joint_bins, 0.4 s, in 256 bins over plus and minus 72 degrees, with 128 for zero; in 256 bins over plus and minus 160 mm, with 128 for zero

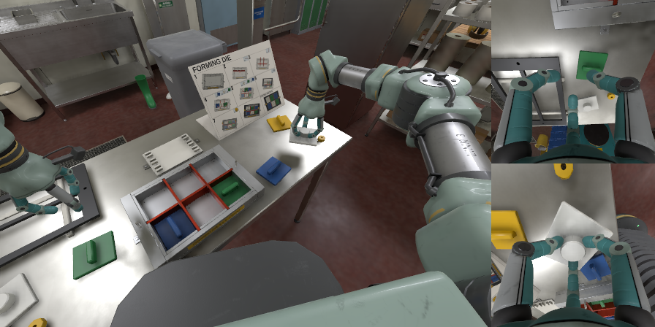R joints 90 38 -103 58 -112 95 15, 620 -349 95, 0 0 -100, -92 40 0, 33, tips 0 -25 146, 21 12 145, -21 12 145. L joints 94 68 -91 117 -124 112 -114, 417 355 170, 0 0 -100, -59 -81 0, 47, tips 0 32 146, 27 -16 146, -27 -16 146. Torso joints 440. Base. Head -12 50. Camera 103 -15 591, 63 -13 -77, -20 -98 0

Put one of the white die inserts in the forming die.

132 128 127 129 128 132 126 33 128 127 128 129 128 128 127 128 128 128 128 128 128 128 128 128 85 128 128 128 128 128 128 128 128 128 128 128 128 128 128 128
